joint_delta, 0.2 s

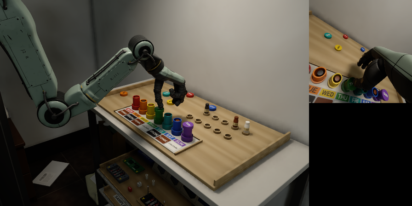R joints -17 6 122 7 -92 -9, 531 186 99, 0 0 -100, 88 48 0, 47, tips 19 23 148, 31 89 150, 8 89 150, -13 48 79. Torso joints 613. Base. Camera 485 -733 528, -1 90 -43, 100 1 0

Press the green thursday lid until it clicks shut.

R500489485500527496499t500500500i500500500m500500500r500500501 T499 B500500500
